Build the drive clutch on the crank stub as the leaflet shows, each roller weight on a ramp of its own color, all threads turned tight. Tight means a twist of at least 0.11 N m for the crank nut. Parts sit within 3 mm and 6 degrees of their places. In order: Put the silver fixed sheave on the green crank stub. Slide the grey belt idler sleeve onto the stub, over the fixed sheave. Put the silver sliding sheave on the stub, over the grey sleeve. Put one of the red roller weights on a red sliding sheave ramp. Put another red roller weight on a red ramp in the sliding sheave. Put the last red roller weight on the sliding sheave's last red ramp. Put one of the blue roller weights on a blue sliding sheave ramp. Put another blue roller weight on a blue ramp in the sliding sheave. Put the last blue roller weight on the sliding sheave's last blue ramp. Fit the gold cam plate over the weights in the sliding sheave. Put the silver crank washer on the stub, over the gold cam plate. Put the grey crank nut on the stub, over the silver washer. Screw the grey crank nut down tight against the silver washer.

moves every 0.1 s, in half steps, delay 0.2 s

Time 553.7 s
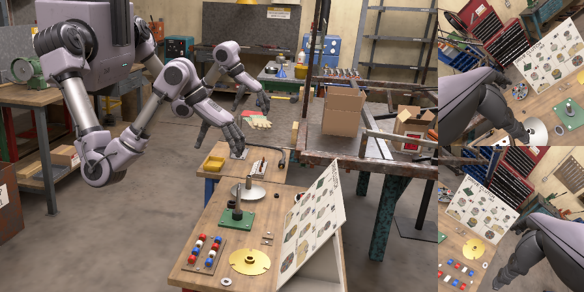C521 R503596492500600500598500479096t515488623i526605624m505606625r484606622l460602603e430608477 L529597591500600500402500521096t515512623i526395624m505394625r484394622l460398603e465606636

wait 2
Lr501511501l500502501
Lr504542494l505524507
Lr505563467l511553495
Lr503549448l512560467
Lr501521458l507537454
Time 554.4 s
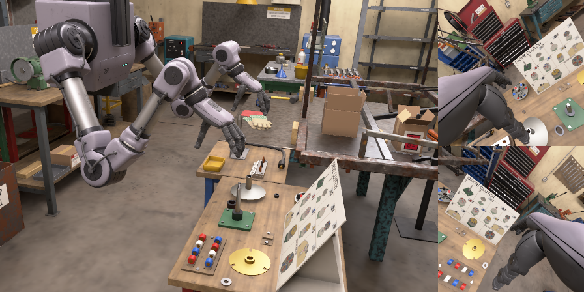C521 R503596492500600500598500479096t515488623i526605624m505606625r484606622l460602603e430608477 L529597591500600500402500521096t515512623i526395624m505394625r487425620l464414609e465606636

Lr500503480l501509467
Lr500501493l499498485
Lr500500495l500499494
hold
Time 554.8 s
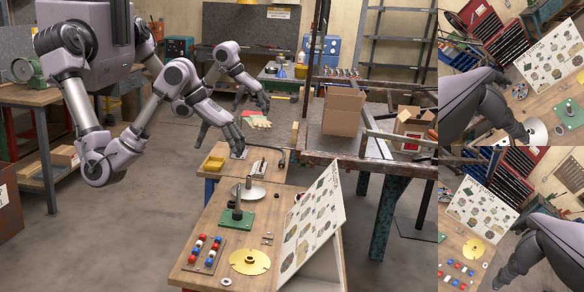C521 R503596492500600500598500479096t515488623i526605624m505606625r484606622l460602603e430608477 L529597591500600500402500521096t515512623i526395624m505394625r489460570l473463564e465606636

L501500497497500499500
L500502493493498500500l500500499
L500502488488496500500
L498502482485494498500
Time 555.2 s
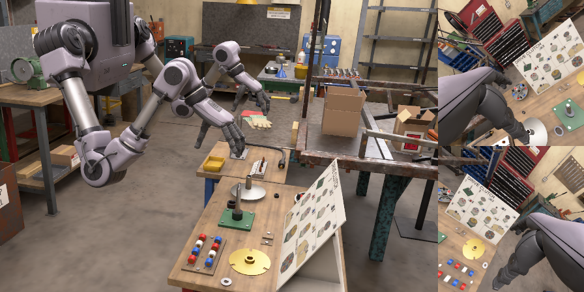C521 R503596492500600500598500479096t515488623i526605624m505606625r484606622l460602603e430608477 L529597590500600499402500521096t515512623i526395624m505394625r489460566l473463560e465606636

L498502478479494497500
L496502472473492498500
L494502468468490501500
L494498464462488503500
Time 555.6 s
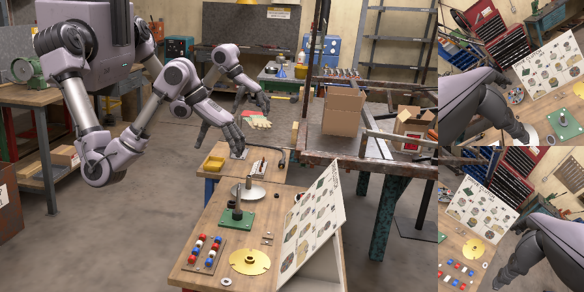C521 R503596492500600500598500479096t515488623i526605624m505606625r484606622l460602603e430608477 L529597586502599486402504517096t515512623i526395624m505394625r489460566l473462559e463607636

L490496461455486504500
L488492458449486506500
L484488456444484509500
L481482455437482513500
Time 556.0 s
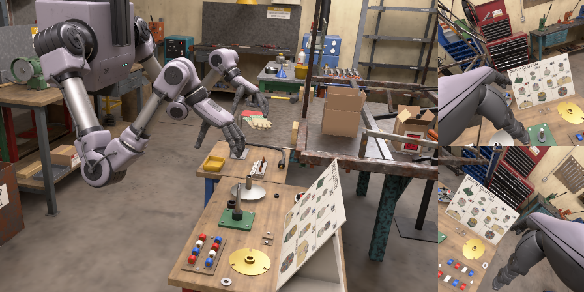C521 R503596492500600500598500479096t515488623i526605624m505606625r484606622l460602603e430608477 L527596577502591459400505506096t515512623i526395624m505394625r489460566l473462559e459609638

L479474459433482518500
L477468463428482524500
L475460468420480531500
L476454477417480537500
